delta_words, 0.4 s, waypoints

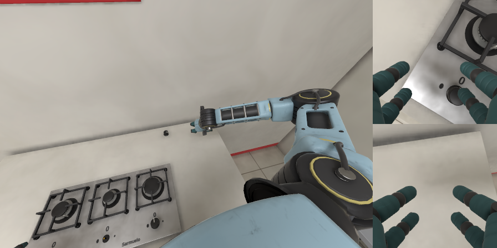R 79 540 461, -4 86 51, 100 0 9, 41, tips 19 -28 130, 19 28 131, -19 28 131, -19 -28 130. L -544 572 -58, -34 87 35, 72 0 69, 58, tips 19 37 131, 19 -37 131, -19 -37 131, -19 38 132. Base. Camera 671, 0 74 68, 100 0 0

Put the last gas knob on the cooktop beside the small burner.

R left 130 down 18 away 43 tipaway 1 cw 7 open 2t500499500i500501500m500501500r500499500 L left 31 up 34 away 11 tipaway 1 ccw 23 tipleft 1 open 1t500500500i500500500m500499500r500499499 B500500500
